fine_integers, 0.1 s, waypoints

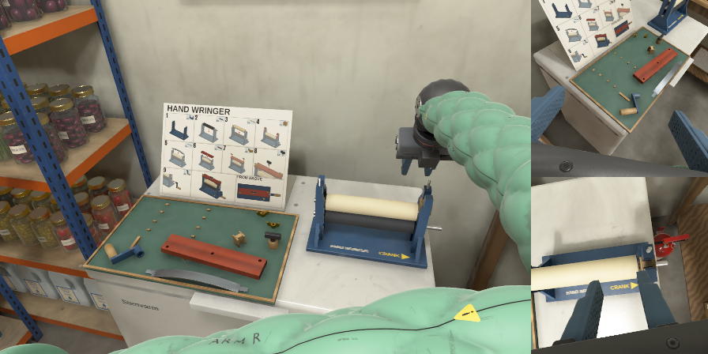R 552 -936 268, 40 -12 -91, -27 -96 1, 37. L 693 -10 383, 18 -79 -59, -98 -19 -4, 110. Base. Camera -77 -567 735, 82 -5 -58, -11 -99 -6
55196,-93571,26786,29754,-4128,6556,3677,69259,-1033,38253,18374,-15470,9687,11000,0,0,0

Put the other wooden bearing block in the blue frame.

56490,-86374,30028,30358,-1841,7160,3977,69326,-1123,38234,18370,-15469,9699,11000,-29,17,-3
